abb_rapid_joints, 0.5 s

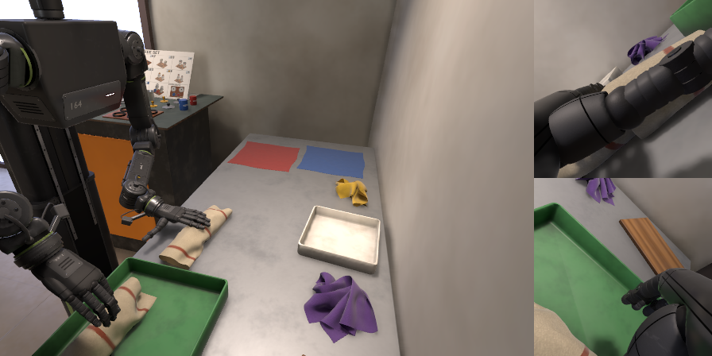R joints 63 92 -101 124 30 -36 64, 375 -376 932, -5 0 -100, 100 0 -5, 81, tips 12 -11 103, 18 86 105, 3 89 105, -11 90 102, -24 88 86. L joints -3 11 -65 93 -64 -64 87, 354 -26 798, 46 0 -89, -89 0 -46, 81, tips 102 -1 26, 23 -122 79, 4 -129 85, -14 -122 82, -32 -105 70. Torso joints 829. Base. Camera 755 -643 1383, -22 85 -48, 97 26 3
T_ROB_R: MoveAbsJ [62.5,92.4,-101.1,124.3,30.5,-35.9,64.1], vmax, fine, tool0;
T_ROB_R: g_MoveTo 80.6;
T_ROB_R: Set_thumb [12.5,-10.9,103.1];
T_ROB_R: Set_index [17.5,85.6,105.3];
T_ROB_R: Set_middle [3.3,89.5,105.4];
T_ROB_R: Set_ring [-10.8,90.1,102.2];
T_ROB_R: Set_little [-23.8,88.1,85.6];
T_ROB_L: MoveAbsJ [-3.2,11.1,-64.6,92.7,-63.8,-63.8,87.0], vmax, fine, tool0;
T_ROB_L: g_MoveTo 80.6;
T_ROB_L: Set_thumb [102.3,-0.6,26.3];
T_ROB_L: Set_index [22.6,-122.4,79.4];
T_ROB_L: Set_middle [3.7,-129.0,85.3];
T_ROB_L: Set_ring [-14.4,-121.7,81.6];
T_ROB_L: Set_little [-32.4,-104.8,69.6];
Set_torso [829.1];
Set_base [0.0,0.0,0.0];

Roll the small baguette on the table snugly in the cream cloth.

T_ROB_R: MoveAbsJ [62.6,92.3,-101.1,124.3,30.7,-35.9,63.9], vmax, fine, tool0;
T_ROB_R: Set_thumb [12.3,-11.0,103.2];
T_ROB_R: Set_index [17.8,89.1,103.8];
T_ROB_R: Set_middle [3.4,89.6,105.3];
T_ROB_R: Set_ring [-10.8,90.3,102.2];
T_ROB_R: Set_little [-23.8,88.2,85.7];
T_ROB_L: MoveAbsJ [-2.7,10.9,-63.9,92.6,-61.8,-63.2,86.0], vmax, fine, tool0;
T_ROB_L: Set_thumb [102.2,-0.3,26.8];
T_ROB_L: Set_index [22.6,-120.7,81.7];
T_ROB_L: Set_middle [3.7,-128.4,85.8];
T_ROB_L: Set_ring [-14.5,-119.8,83.8];
T_ROB_L: Set_little [-32.2,-103.2,71.6];
Set_base [0.0,-0.1,0.0];
